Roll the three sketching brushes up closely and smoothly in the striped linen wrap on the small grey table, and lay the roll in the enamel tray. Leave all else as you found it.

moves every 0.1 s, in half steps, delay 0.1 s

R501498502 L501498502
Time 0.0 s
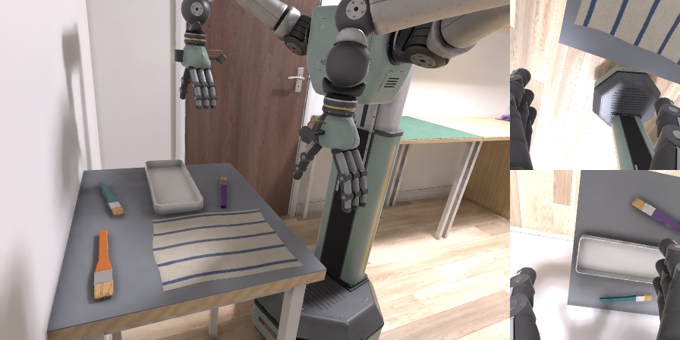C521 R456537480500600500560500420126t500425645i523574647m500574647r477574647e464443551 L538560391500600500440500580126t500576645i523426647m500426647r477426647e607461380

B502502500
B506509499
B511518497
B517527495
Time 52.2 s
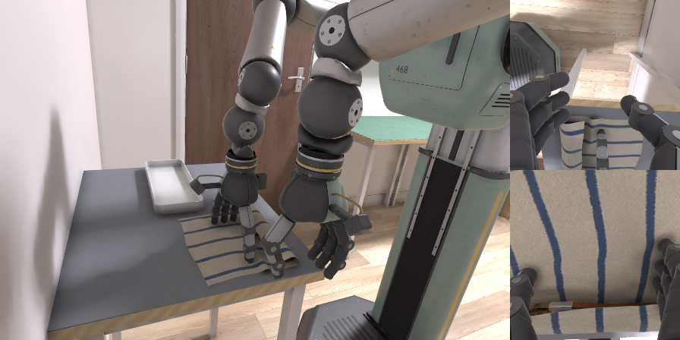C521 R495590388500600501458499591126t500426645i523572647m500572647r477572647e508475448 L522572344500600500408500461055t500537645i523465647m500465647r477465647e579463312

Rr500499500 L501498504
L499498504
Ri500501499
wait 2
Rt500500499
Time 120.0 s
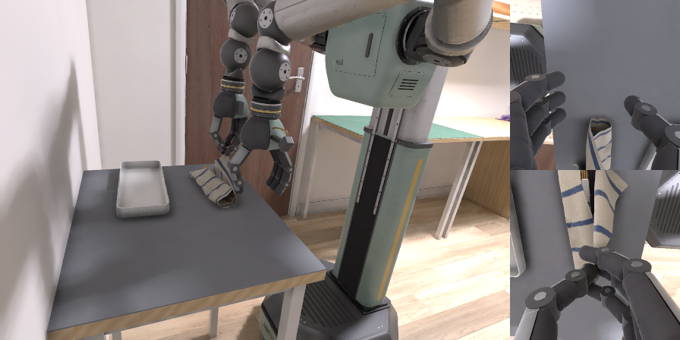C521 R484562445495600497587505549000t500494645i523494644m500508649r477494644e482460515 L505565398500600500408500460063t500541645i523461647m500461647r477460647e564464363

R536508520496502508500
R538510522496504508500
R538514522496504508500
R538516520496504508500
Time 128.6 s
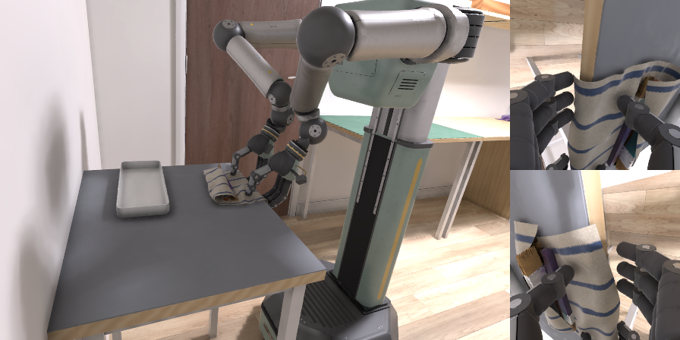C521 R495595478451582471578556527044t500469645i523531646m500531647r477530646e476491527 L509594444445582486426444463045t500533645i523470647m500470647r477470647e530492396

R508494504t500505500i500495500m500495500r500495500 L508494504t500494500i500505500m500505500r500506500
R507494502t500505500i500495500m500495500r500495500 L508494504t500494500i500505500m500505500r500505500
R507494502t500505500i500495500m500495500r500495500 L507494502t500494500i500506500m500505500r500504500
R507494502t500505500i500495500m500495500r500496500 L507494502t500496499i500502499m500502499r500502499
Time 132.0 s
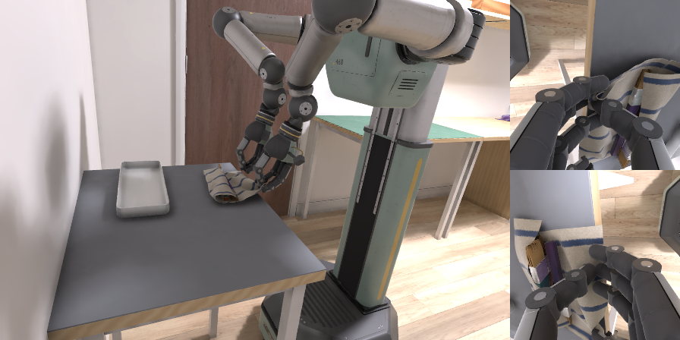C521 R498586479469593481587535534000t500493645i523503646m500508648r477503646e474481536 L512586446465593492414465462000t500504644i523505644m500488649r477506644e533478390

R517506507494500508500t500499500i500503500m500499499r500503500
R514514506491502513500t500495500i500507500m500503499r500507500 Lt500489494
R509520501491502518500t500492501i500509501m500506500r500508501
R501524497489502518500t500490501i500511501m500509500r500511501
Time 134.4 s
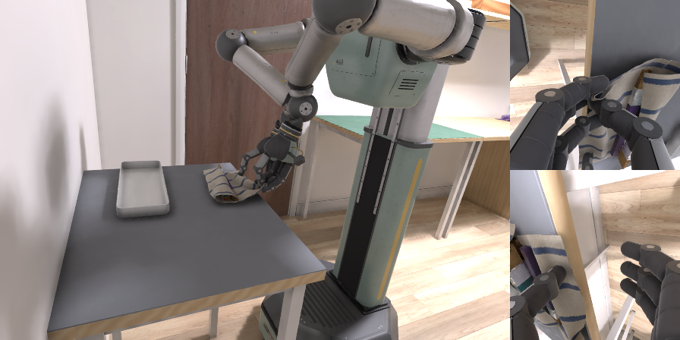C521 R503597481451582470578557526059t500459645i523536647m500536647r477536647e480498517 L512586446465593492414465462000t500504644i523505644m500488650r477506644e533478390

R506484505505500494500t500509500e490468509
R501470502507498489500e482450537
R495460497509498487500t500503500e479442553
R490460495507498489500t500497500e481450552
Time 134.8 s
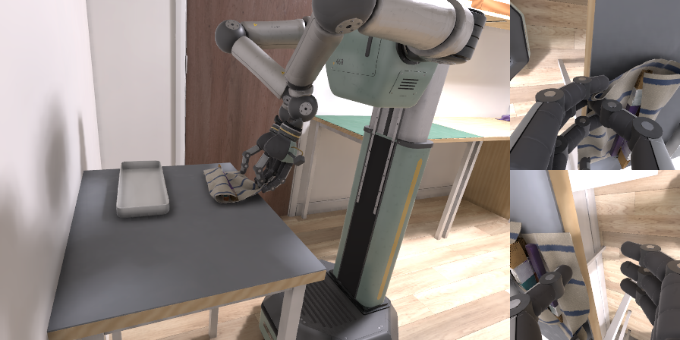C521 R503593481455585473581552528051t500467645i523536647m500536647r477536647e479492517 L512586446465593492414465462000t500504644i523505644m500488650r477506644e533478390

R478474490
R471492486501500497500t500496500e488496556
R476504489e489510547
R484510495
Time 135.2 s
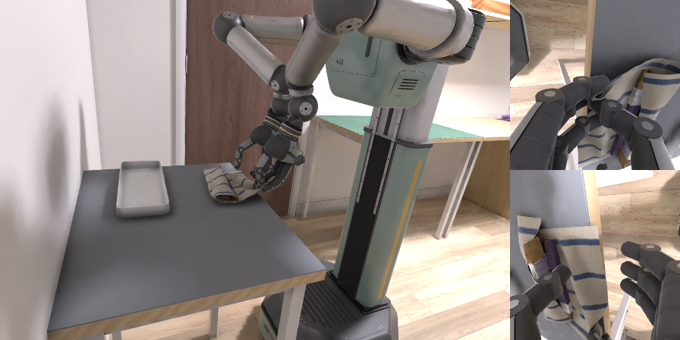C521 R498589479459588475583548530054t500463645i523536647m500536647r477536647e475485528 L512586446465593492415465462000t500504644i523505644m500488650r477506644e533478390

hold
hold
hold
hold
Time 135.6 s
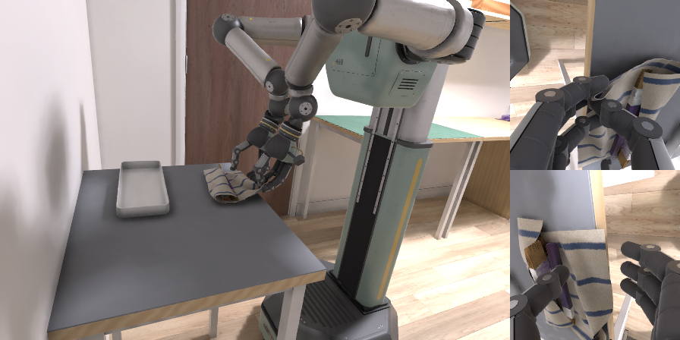C521 R497590478459587475583548530055t500463645i523536647m500536647r477536647e475487531 L512586446465593492415465462000t500504644i523505644m500488650r477506644e533477390

hold
R504500499
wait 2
R503500501498500501500
R503510501495500506500
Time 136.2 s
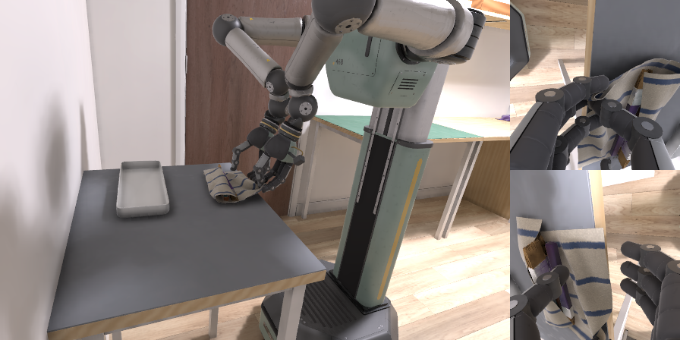C521 R497590478459587475583548530055t500463645i523536647m500536647r477536647e475487531 L512586446465593492414465462000t500504644i523505644m500488650r477506644e533477390

R503522501493502511500
R504526501493502511500
R504524501495502510500
R504516501
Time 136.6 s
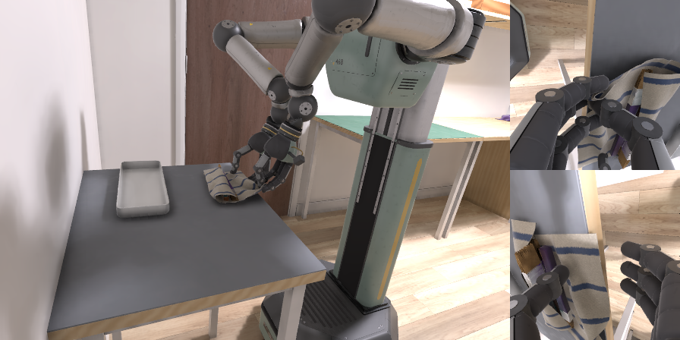C521 R497594478454584472580554527055t500463645i523536647m500536647r477536647e476492529 L512586446465593492414465462000t500504644i523505644m500488650r477506644e533477390

R505510503499500503500
R509504503
R514502506
R519502507t500502500
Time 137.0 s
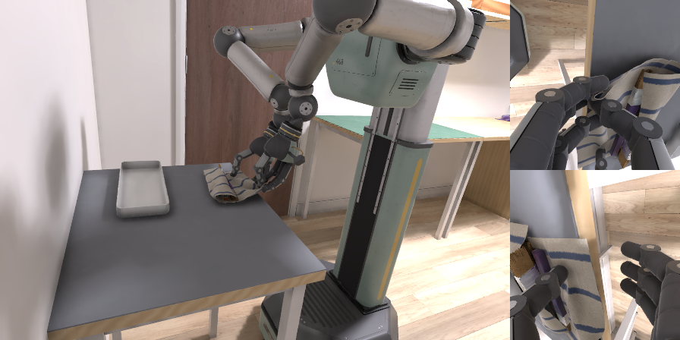C521 R497597478451582470578557526057t500460645i523536647m500536647r477536647e476496527 L512586446465593492415465462000t500504644i523505644m500488650r477506644e533477390

R519500507t500504500
R514500506
Rt500505500
Rt500506499
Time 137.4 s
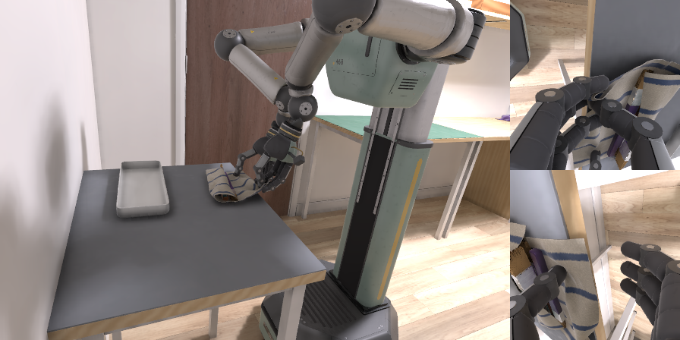C521 R500597479451582470578557526058t500459645i523536647m500536647r477536647e477498524 L512586446465593492415465462000t500504644i523505644m500488650r477506644e533478390

hold
Rt500506499
Rt500506499
hold
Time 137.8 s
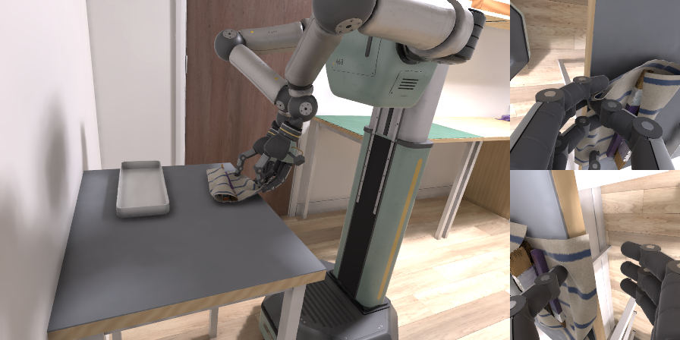C521 R500597479450582470578557526057t500461645i523536647m500536647r477536647e477498524 L512586446465593492415465462000t500504644i523505644m500488650r477506644e533478390

Rt500506500
hold
Rt500506500
Rt500502500i500498500m500498500r500498500
R503496501497502505500t500504500e504500474
R499492498495502510500t500507499i500497499m500497499r500497499e514498445
R494494494493502513500t500507499i500497499m500497499r500496499e522484422
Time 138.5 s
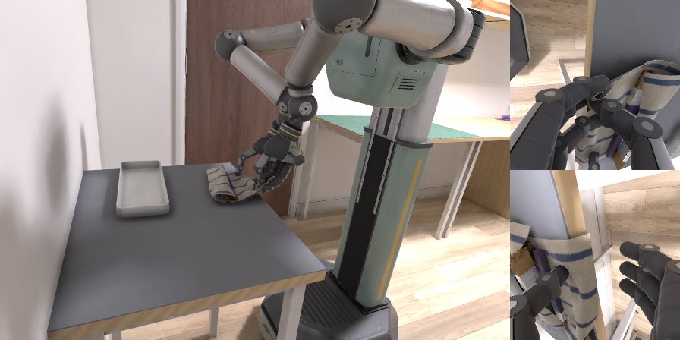C521 R500596479448580469577559525053t500463645i523534647m500534647r477534647e478499522 L512586446465593492414465462000t500504644i523505644m500488650r477506644e533478390

R487494491493502511500t500507499i500496499m500496499r500495499e528466422
R483494493494502508500t500501501i500498501m500498501r500498501e512468457
R486494496t500503501i500496501m500496501r500496501
R494494500t500503501i500496501m500496501r500496501
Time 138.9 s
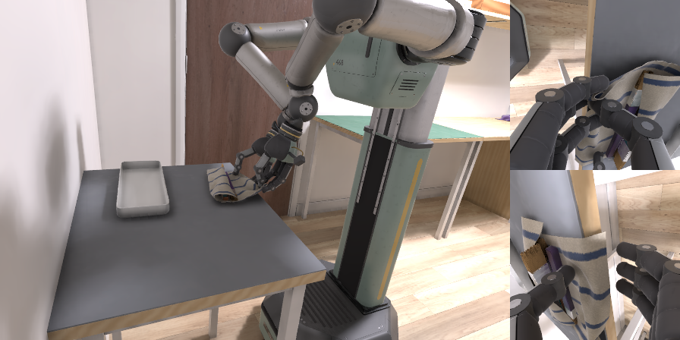C521 R496595477443575466573565521044t500469644i523531646m500531646r477530647e483494508 L512586445465593492415465462000t500504644i523505644m500488650r477506644e533478390

R501494502t500504500i500495500m500495500r500495500
R505494503t500505500i500495500m500495500r500495500e502490493
R507494502t500503500i500499500m500498500r500498500e504486486
R508492504503498497500t500507498i500497499m500496499r500496499e499476503
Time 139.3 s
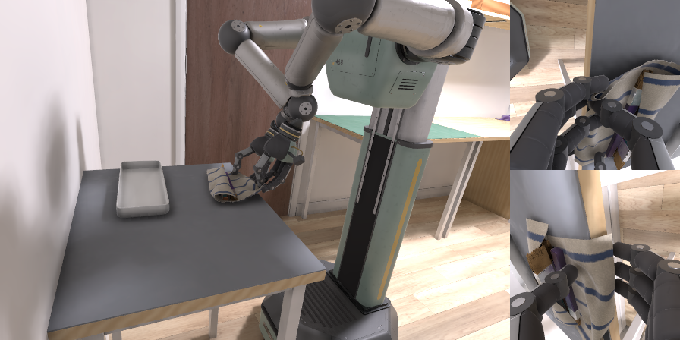C521 R496594477443575466573565521035t500473645i523525647m500525647r477525647e482492508 L512586446465593492414465462000t500504644i523505644m500488650r477506644e533478390

R508492504505498494500t500502500i500497500m500497500r500497500
R506492505504500492500t500504500i500495500m500495500r500495500
R505492503504500492500t500503501m500496500r500495500
R507492502505498494500t500504501i500495500m500495500r500495500
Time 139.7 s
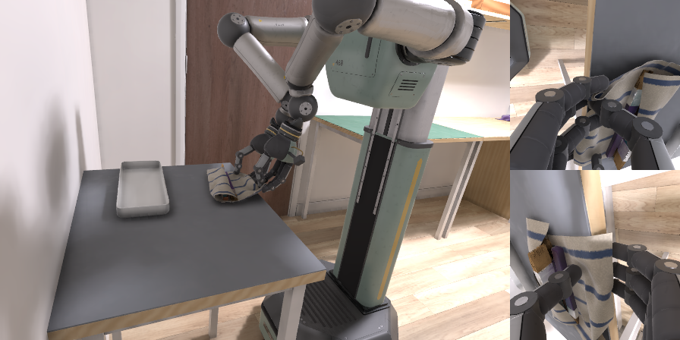C521 R496593478446578468575562523027t500477644i523522646m500521647r477521647e481487510 L512586446465593492414465462000t500504644i523505644m500488650r477506644e533478390

R508494504505498494500t500504500i500495500m500495500r500495500
R507494502504498492500t500505500i500495500m500495500r500495500
R505492503504500492500t500505500i500495500m500495500r500495500e488488537
R505492503t500505500i500495500m500495500r500495500e493498525
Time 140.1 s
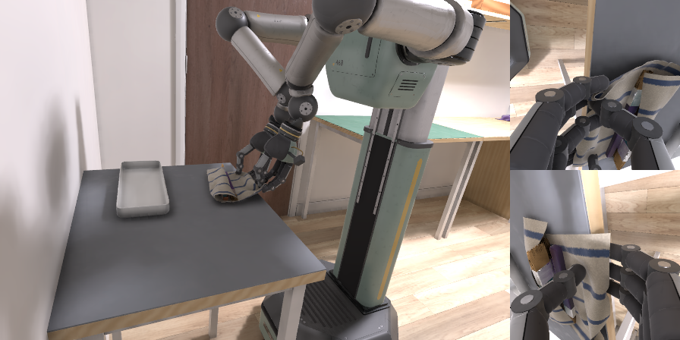C521 R497592478450581470578557526016t500482645i523516646m500516647r477515647e479483514 L512586446465593492415465462000t500504644i523505644m500488650r477506644e533478390

R508496504t500505500i500495500m500495500r500495500
R509496501t500505500i500495500m500495500r500495500
R507496502t500505500i500495500m500495500r500495500
R504494501t500505500i500495500m500495500r500495500
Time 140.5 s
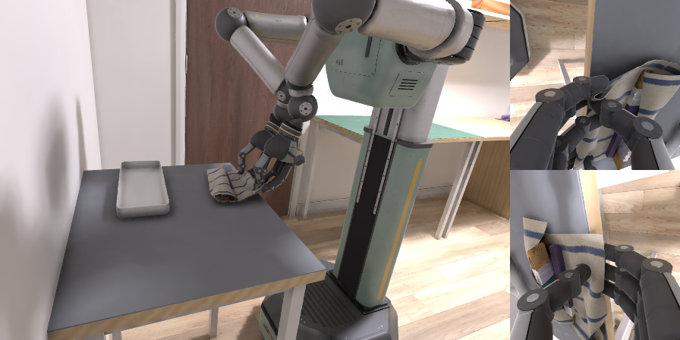C521 R498591479451582471579556526005t500487645i523511647m500510647r477509647e479483516 L512586446465593492415465462000t500504644i523505644m500488650r477506644e533478390

R503494501502500499500t500505500i500495500m500495500r500494500
R501490502508498491500t500505500i500495500m500495500r500494500e484492549
R498484501513498481500t500506500i500495500m500494500r500494500e477486587
R496478499515498474500t500507499i500495500m500493499
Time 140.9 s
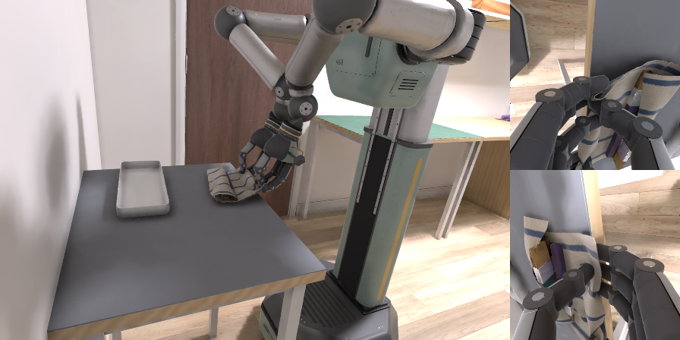C521 R498590479455586474581551529000t500490646i523505647m500507648r477503647e477482519 L512586445465593492415465462000t500504644i523505644m500488650r477506644e533478390

R497474497515496472500t500505498i500498499m500495498r500498499
R499482496509498482500t500511495i500496498m500491496r500495498
R501492497t500516492i500494497m500488495r500494497
R502498499502500499500t500517492m500487495r500494497
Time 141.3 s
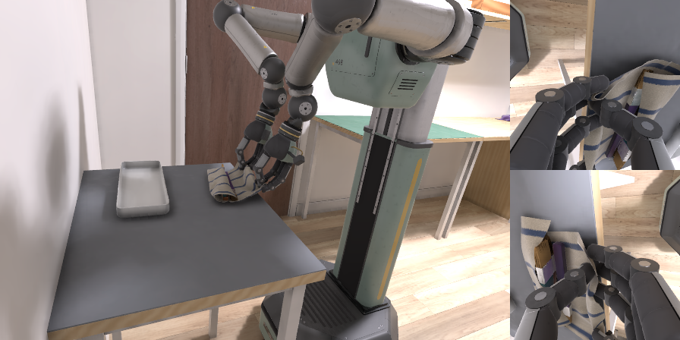C521 R497586479470593481587535534000t500492646i523500646m500508649r477498646e475476533 L512586446465593492415465462000t500504644i523505644m500488650r477506644e533478390

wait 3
Rt500514493
hold
L502498499
R495488497 L495488497
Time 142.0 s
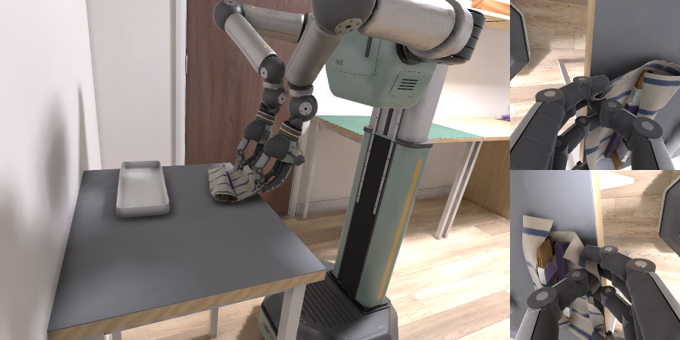C521 R497586479470593481587535534000t500494646i523496644m500509649r477495644e475476532 L512586446465593492414465462000t500504644i523505644m500488650r477506644e533478390

R486476494 L486476494499500498500
R478464490502500499500 L476466491
R473458487 L471460488
R471456486502500499500 L468456485499500498500e515464487
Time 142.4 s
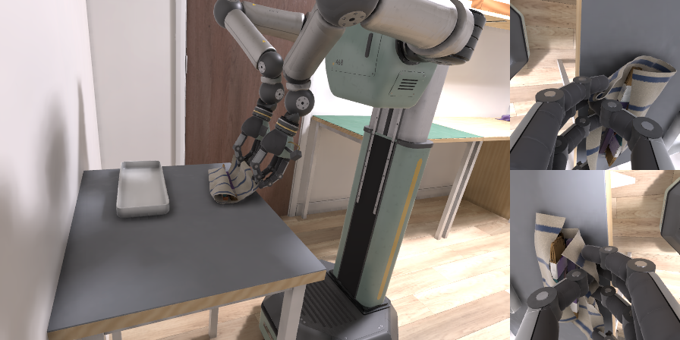C521 R494582477470594482587535534000t500494646i523496644m500509649r477495644e475472534 L509582444466594492414465462000t500504644i523505644m500488650r477506644e535474388

R469456487 L468456485e514462491
R469458487502500499500 L468458485
R468458485 L466458485499500498500
R469456487502500499500 L469456487
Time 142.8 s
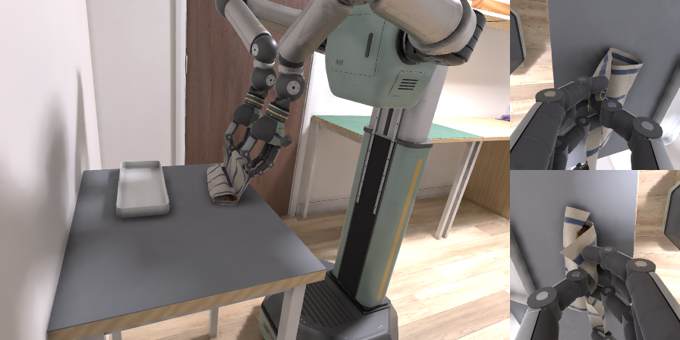C521 R487573474470594483588534535000t500494646i523496644m500509649r477495644e476465538 L501572441467594491414466462000t500504644i523505644m500488650r477506644e538466386

R469454489e508466512 L471456488
R474454489 L474452489497500499500
R477452488502500499500 L478450490
R481448491 L481448491
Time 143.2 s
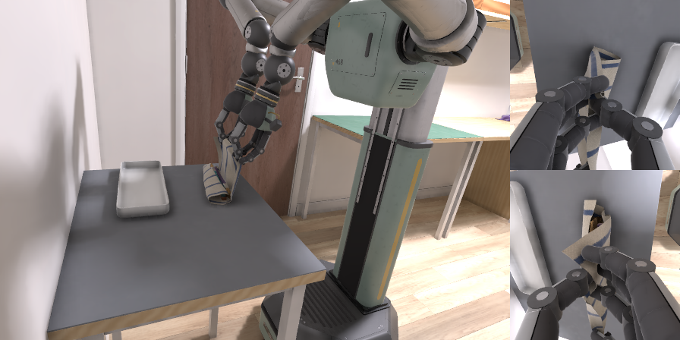C521 R480563471471594484588533535000t500494646i523496644m500509649r477494644e477458541 L495563438468594491413467463000t500504644i523505644m500488650r477506644e541460385

R483448493 L482450491499500498500
R483448493503500501500 L483448493
R484446495 L486446494
R487446493502500499500 L489446493499500498500e514468504
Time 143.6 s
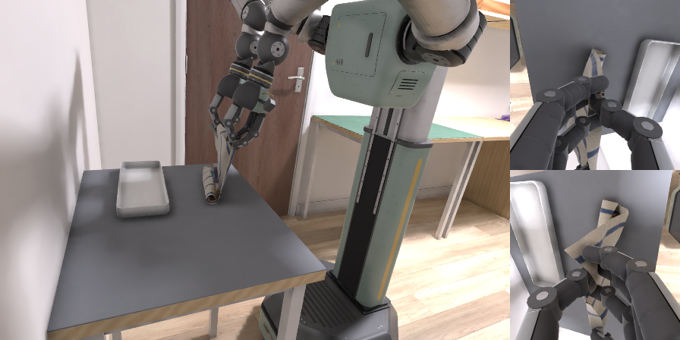C521 R476552470471595485588532535000t500494646i523496644m500509649r477494644e479452543 L490552437469595490413468463000t500504644i523505644m500488650r477506644e543454384

R490446495 L490446495e513466507
R492444496502500499500 L491444497e514460512
R495444497 L493444498499500498500e517452516
R495446497502500499500 L496444499e517456516
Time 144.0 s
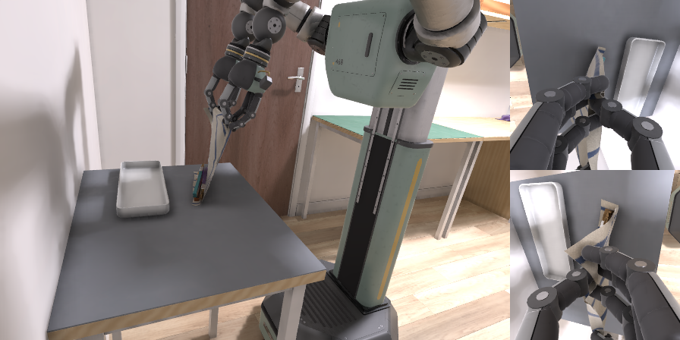C521 R473540468472595486588531536000t500494646i523496644m500509649r477494644e482445545 L487540435470595490413469463000t500504644i523505644m500488650r477506644e547446385

R495444497502500499500e521460502 L495444497497500499500
R495446497e529450499 L495444497
R493444498502500499500e527456500 L495444497499500498500e516468512
R495452497 L497452497e519460519
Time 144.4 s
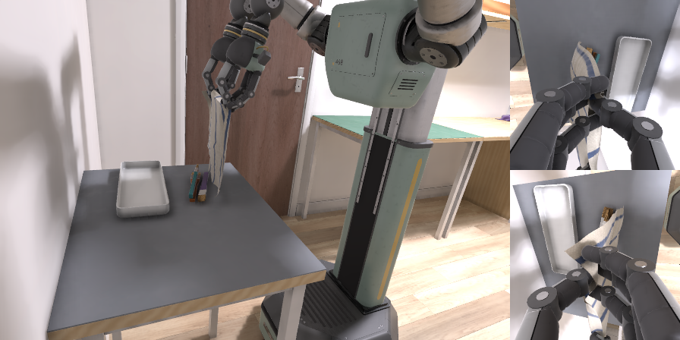C521 R472528468472595487588530536000t500494646i523496644m500509649r477494644e487437546 L486528435471595489412469464000t500504644i523505644m500488650r477506644e551437388

R497460499502500499500 L497460499499500498500e514466519
R498476501 L498476501
R500490500
hold
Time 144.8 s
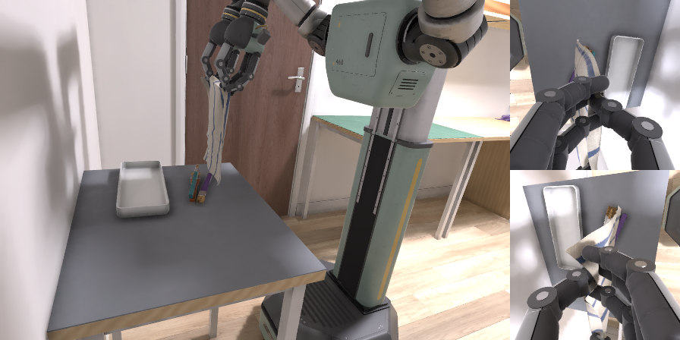C521 R471520467473596488588530537000t500494645i523496644m500509649r477494644e490432547 L485520434473596489412470463000t500504644i523505644m500488650r477506644e554431391

L502498499
hold
hold
hold
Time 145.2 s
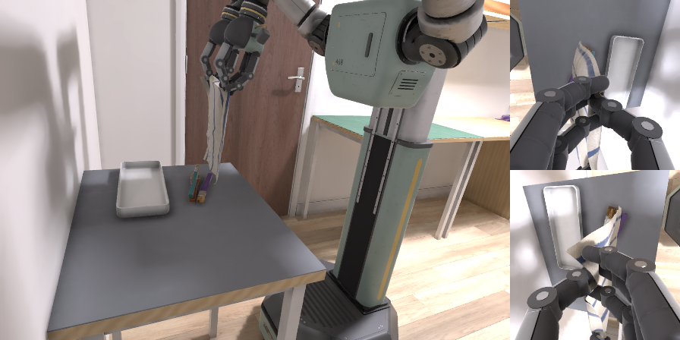C521 R471520467473596488588529537000t500494645i523496644m500509649r477494644e490432546 L485520434473596489412471463000t500504644i523505644m500488650r477506644e554431391

hold
hold
hold
hold
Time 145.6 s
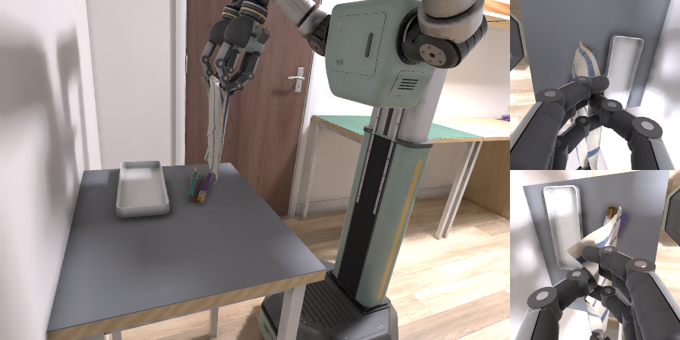C521 R471520467473596488588529537000t500494645i523496644m500509649r477494644e490432546 L485520434473596489412470463000t500504644i523505644m500488650r477506644e554431391

hold
hold
hold
hold
